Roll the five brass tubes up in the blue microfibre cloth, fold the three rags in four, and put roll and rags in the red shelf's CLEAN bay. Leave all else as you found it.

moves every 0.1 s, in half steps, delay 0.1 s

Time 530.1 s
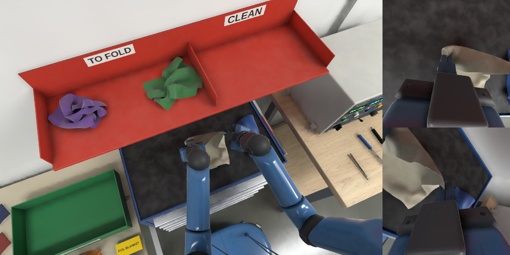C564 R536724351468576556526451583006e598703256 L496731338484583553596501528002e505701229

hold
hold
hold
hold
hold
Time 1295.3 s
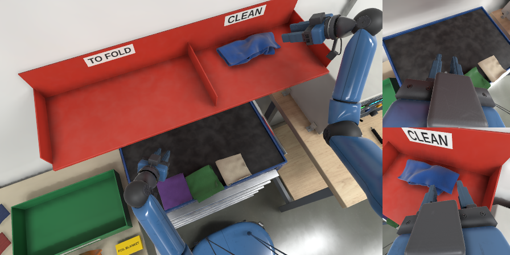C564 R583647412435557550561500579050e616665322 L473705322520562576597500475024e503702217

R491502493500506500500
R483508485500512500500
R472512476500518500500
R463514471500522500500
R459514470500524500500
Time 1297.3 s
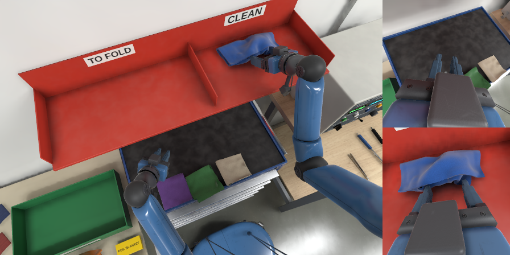C564 R563662400466557574591500541073e597685301 L473705322520562576597500475024e503702217

R492498519
R492496521
R492492519
R493486517
R493482515
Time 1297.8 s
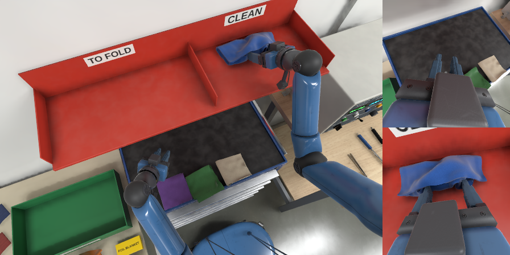C564 R561661404466557574591500542073e596682304 L473705322520562576597500475024e503702217

R493480513
R493478515
R493480515
R495484510
R497488506
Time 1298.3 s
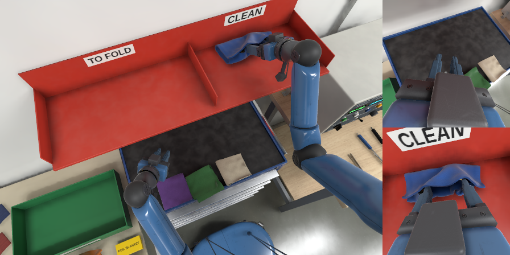C564 R559656409466557574591500542073e594678309 L473705322520562576597500475024e503702217

R498492504
hold
hold
hold
hold
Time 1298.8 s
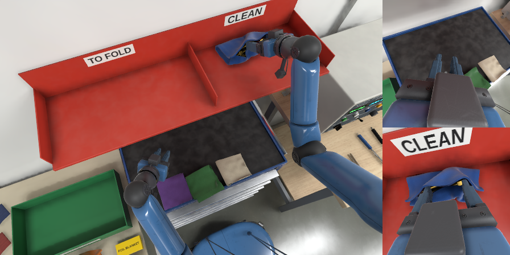C564 R559654410466557574591500541073e593676311 L473705322520562576597500475024e503702217

hold
hold
hold
R498498504
R495496510
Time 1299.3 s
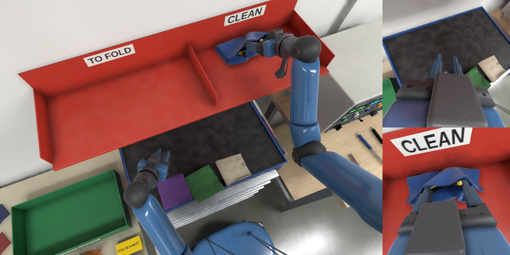C564 R559655410466557574591500541073e593676310 L473705322520562576597500475024e503702217

R491494517
R488494521
R488492523
R488490521
R488488519
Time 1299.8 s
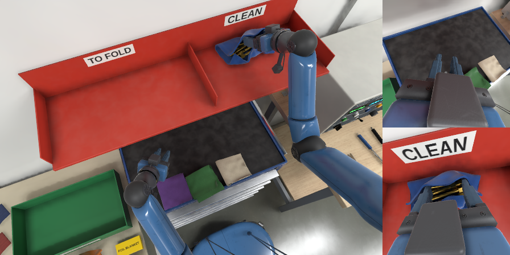C564 R556653415466557574591500541073e592673314 L473705322520562576597500475024e503702217

R490488519
R490488519500500498500
R490490519498500498500
R488490521496500498500
R490492521496500496500
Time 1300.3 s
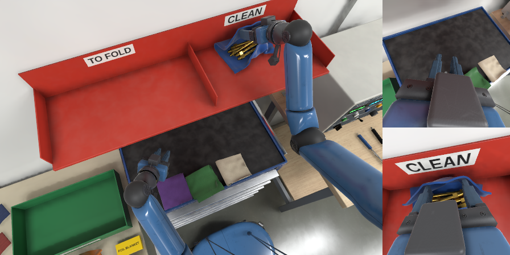C564 R553650420466558574591500542073e590667318 L473705322520562576597500475024e503702217

R491494517496500496500
R495496510
R498498504498500500500
R500498502
hold
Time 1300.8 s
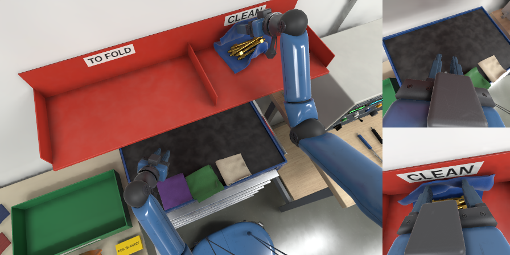C564 R551649424467562572591500542073e588662321 L473705322520562576597500475024e503702217

hold
hold
R509496491500496500492
R518494482500490500500
R530492475500484500500
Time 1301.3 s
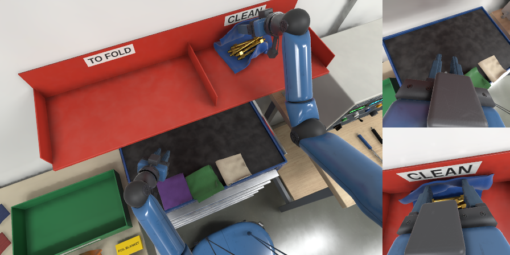C564 R552649423466562571590500544072e589662321 L473705322520562576597500475024e503702217

R538490473500480500492
R544490476498478500500
R547492482498474498492
R547492486498474498500
R545494486496476498492
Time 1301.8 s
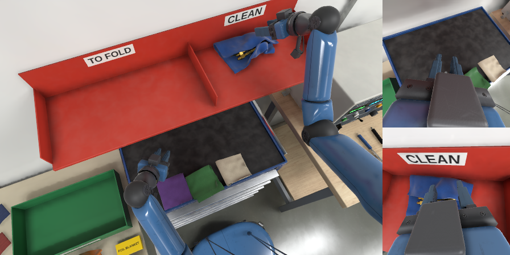C564 R563646417452562562579499561050e598664322 L473705321520562576597500475024e503702217

R537496487496478498500
R527496490498484500500
R516496495500492500500
hold
hold
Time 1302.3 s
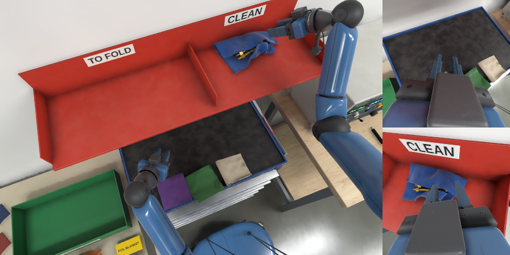C564 R571645415445564553569500572042e606662324 L473705322520562576597500475024e503702217

R498500500500500500503
R496500498500500500495
R489500491498502500500
R478500482498506498495
R465500473498510498500
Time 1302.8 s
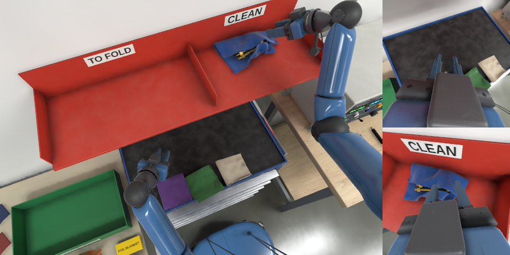C564 R569646414445565553570500571044e606662324 L473705322520562576597500475024e503702217

R455500466498512498495
R451500464498512496495
R451502464498510496495
R453504466496510498500
R455506466496512498495
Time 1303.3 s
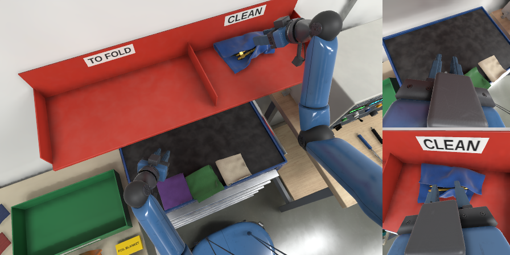C564 R557646404453567557577500564035e596667320 L473705321520562576597500475024e503702217

R457514468498510498495
R457522470498508496500
R459530472496508496495
R461536473496508498500
R468542481498506498495
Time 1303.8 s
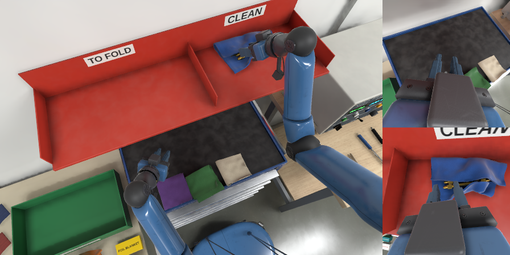C564 R545652396460570559583500556028e587671313 L473705322520562576597500475024e503702217

R477546488498504498495
R487542493498502500495
R494534499
R498518500500500500495
R500504500502500500495
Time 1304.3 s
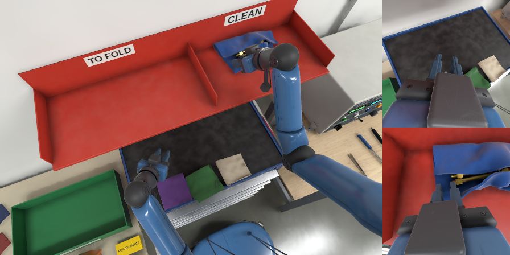C564 R540663394462571559584500554022e585677307 L473705322520562576597500475024e503702217

R500500498500500500495
hold
R500498500500500500495
R502500500500500500495
R502500500500500500495
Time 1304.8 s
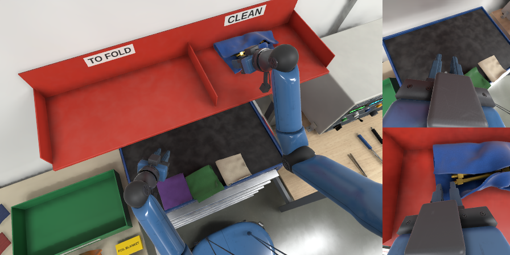C564 R540663394462571559584500554020e585677306 L473705322520562576597500475024e503702217

R500500500500500500495
R500498500500500500497
hold
R500500500500500500497
R500500500500500500497
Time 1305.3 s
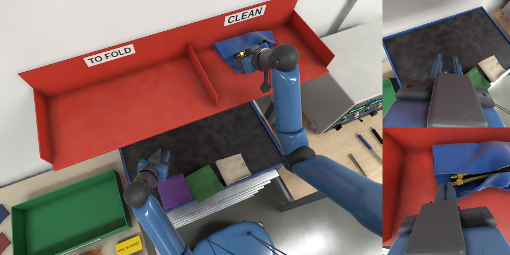C564 R540663394462571559584500554007e585677306 L473705322520562576597500475024e503702217

hold
hold
R506500503
R515500507500500500497
R523498510
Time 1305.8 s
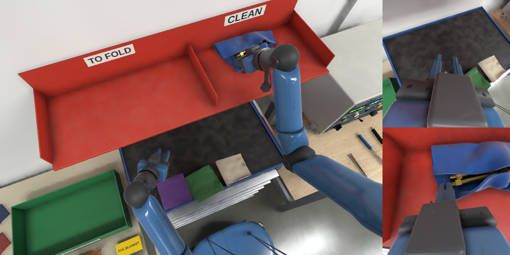C564 R541663394462571559584500554003e585677307 L473705322520562576597500475024e503702217

R527498514
R529500515502500500504
R529500515
R529500515
R527500516
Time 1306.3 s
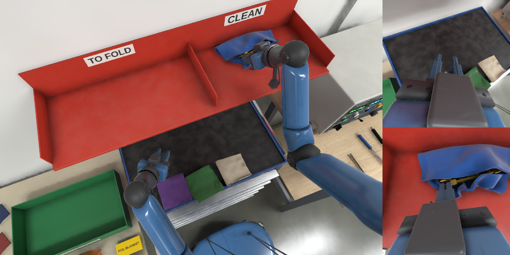C564 R549663398462570560584500554003e589677308 L473705322520562576597500475024e503702217

R527500516
R527500516
R528500518
R530500519
R528500518
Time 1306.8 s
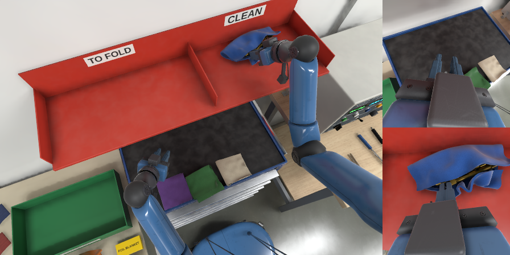C564 R556663403462570560584500554004e593676311 L473705321520562576597500475024e503702217

R526500518
R521500514
R517500511
R509500505
hold
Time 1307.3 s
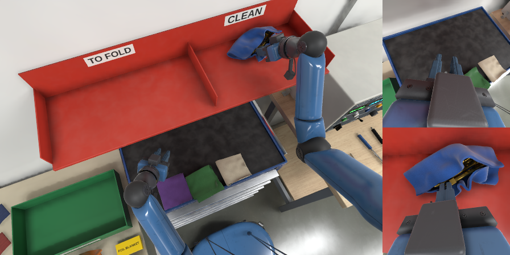C564 R562663407462570560584500554004e596675313 L473705321520562576597500475024e503702217

hold
R500500500
R498498498
R493498493500502500500
R487496485502504502500
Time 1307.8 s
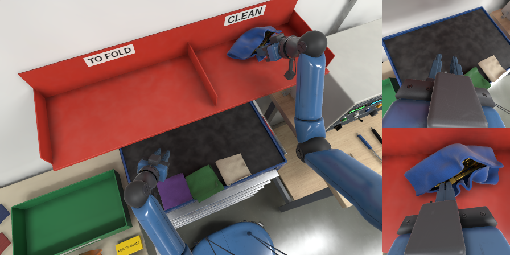C564 R562663406462570560585500553004e596675313 L473705322520562576597500475024e503702217

R482496480504506502500
R478496476504506502500
R476496474502506504500
R478494476502506504500
R480496476504506502500
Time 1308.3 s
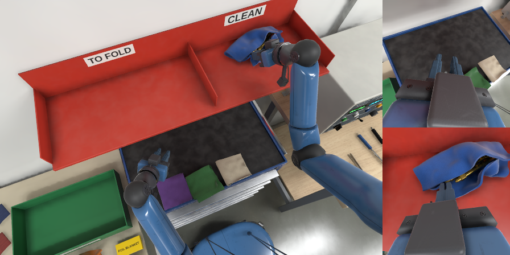C564 R556662400464568564587500549004e593678309 L473705321520562576597500475024e503702217

R482498476504506502500
R480498476504506502500
R480500474504506502500
R480500474504506502500
R482500474502504502500
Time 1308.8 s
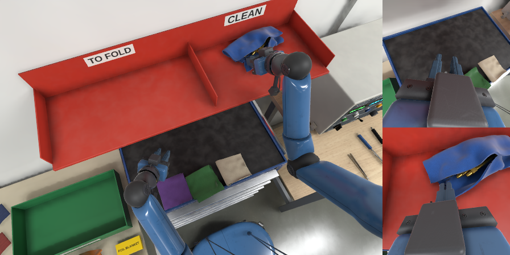C564 R551662393467564569590500543004e590682303 L473705322520562576597500475024e503702217

R482498474502504502500
R486500473504504502500
R485502469504504502500
R487500469504504502500
R487500469504504502500
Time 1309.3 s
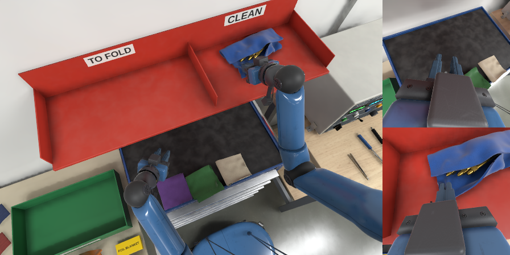C564 R546662386469561572592500540004e587686297 L473705322520562576597500475024e503702217

R490498473504502502500
R492500479502502502500
R495500486
hold
R500500498
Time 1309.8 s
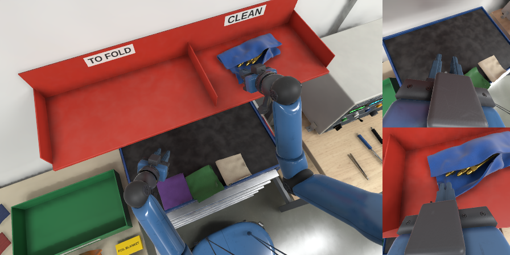C564 R544662380469559574592500538004e586688292 L473705322520562576597500475024e503702217

hold
R500500500502500500500
hold
hold
R500500498500500500519
hold
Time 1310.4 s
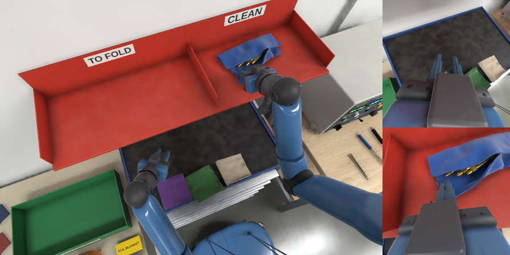C564 R544662380469559575592500538004e586689291 L473705322520562576597500475024e503702217

hold
hold
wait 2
R502498500
hold
hold
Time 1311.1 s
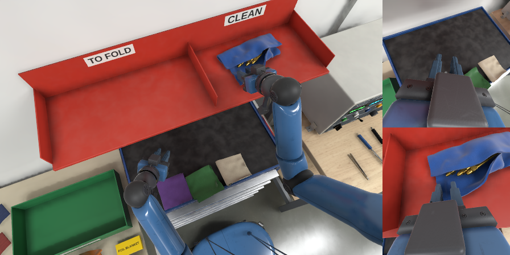C564 R544662380469559575592500538023e586689291 L473705322520562576597500475024e503702217

hold
R500496500 L518496502502498500500
R500492500 L539492507506496499500
R502488500 L559488513510494499500
R504484500 L572488514512492497500
R504484500 L578486515512492497500
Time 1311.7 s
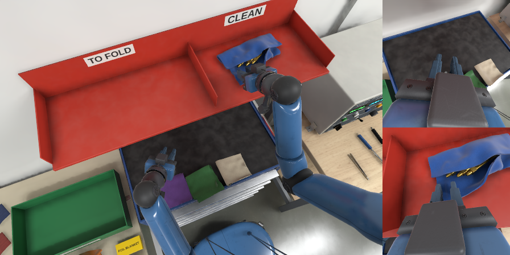C564 R544660380469559575592500538023e586688292 L481704323518559579598500478024e506703214

R504484500 L578484515512494499500
R502484502 L576484515512494497500
R502484502 L573484514512492497500
R507486505498500500500 L570476514510492499500
R513488509498498500500 L566464516510494499500
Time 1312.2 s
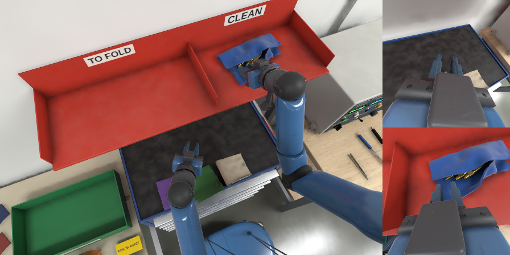C564 R545656380469559575592500538023e585686295 L502700328512549586599500485024e511703206

R519490514498496498500 L562454519508494497500
R526492520498496498500 L556446517506494497500
R526490522496496498500 L554442517506494499500
R524492520496496498500 L554444517504494500500
R524490518498496498500 L554444517504492500500
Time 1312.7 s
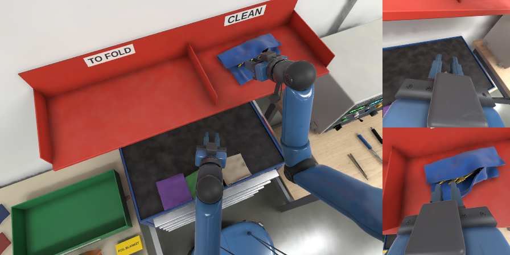C564 R550653385468561572591500541023e587683301 L519687332507543590600500492024e511703212

R524490518498496498500 L554444517506492499500
R526492520496496498500 L554444515506494499500
R524490518496496500500 L554444515506494499500
R519492514498496500500 L543454514504496500500
R515494511 L531468509502496500500
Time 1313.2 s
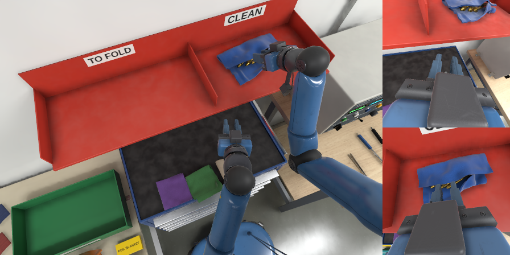C564 R557651390465564569589500545023e591679307 L534671337501538592600500499024e516701225

R509496505500498498500 L516482505
hold
R498500498500500500500
hold
hold
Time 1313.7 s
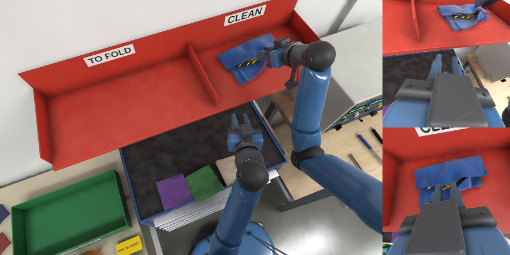C564 R559650392465564568589500546023e592678308 L538667339499538593600500501024e519700230

hold
hold
L500500502
hold
hold
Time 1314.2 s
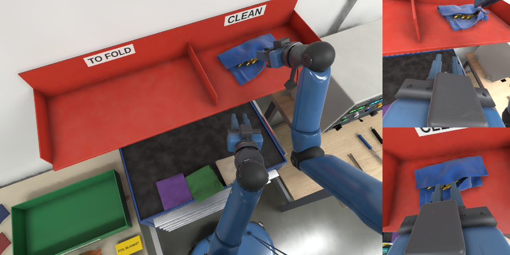C564 R559650392465564568589500546023e592678308 L538667339499538593600500501024e519700230

hold
R511500513498498500495 L505488510500498500505
R527504528496498498500 L510474523498496500500
R540506543496496496495 L517464535494492501500
R549508552494494497495 L520456544492490501500
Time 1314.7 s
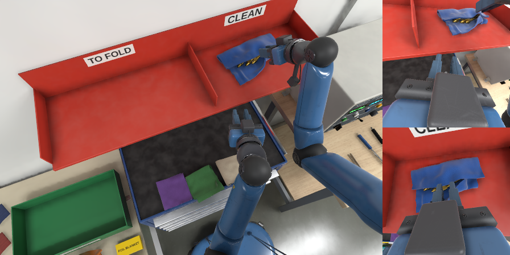C564 R562651396465566566588500547018e594677310 L539663342497539592600500503024e521698234

R549510552494494499500 L519454551492490499504
R540508547496496498500 L515460553492490499497
R525506532496498498500 L509476557490490499500
R512506519498500498495 L502492564490492499500
R505506514500500498500 L496502569490494499500
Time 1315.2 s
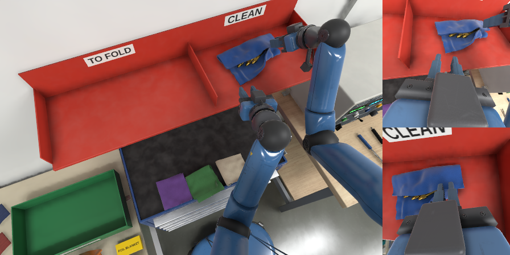C564 R573654408463570561586501551008e601671317 L543654358488547588599500513026e530687255

R501506510500500498497 L494506569490494499500
R501506510 L495506559490494499500
R503506508 L498504542492496499500
R502502502498500500500 L500502522
R500500498
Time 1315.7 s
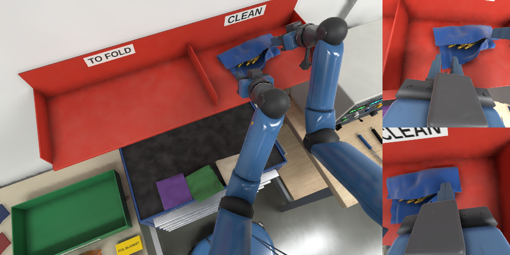C564 R574656411464571561586500551000e602670318 L542655373484554582598501518026e532676267

hold
hold
hold
hold
R502504502 L503504506500494498500
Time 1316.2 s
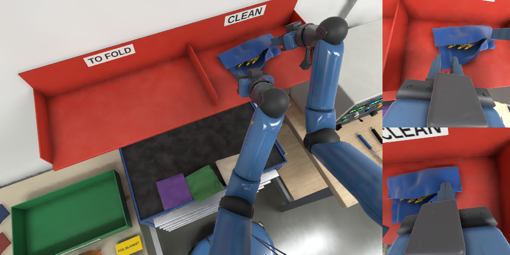C564 R573655411464571561586501551000e601669318 L542655373485554583598500518026e532676268

R502510500 L505510508498488498500
R500516500502500500500 L509514509496482498500
R500518500 L509516509496480498500
R500520500 L507520507496482498500
R502520498 L505522506496486498500
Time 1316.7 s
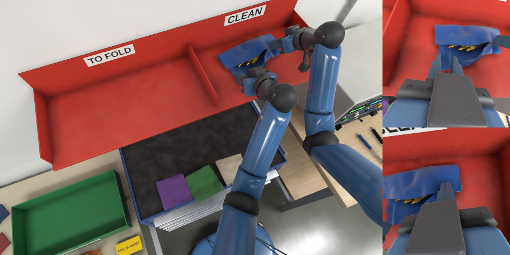C564 R574659411464570561586500551000e602671317 L544659376474557578595500532026e535673269

R500518498 L503520506498490498500
R500512500 L500516504498494500500
R500508500 L500508500
hold
L500502500
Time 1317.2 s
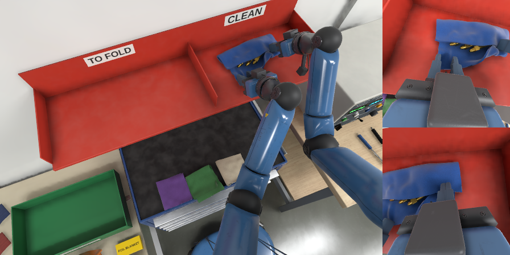C564 R574662411464570562586500551000e602674315 L544663377469558575592500538026e537671270

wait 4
L500502502
L500504502
hold
hold
hold
L500504500500500500497
hold
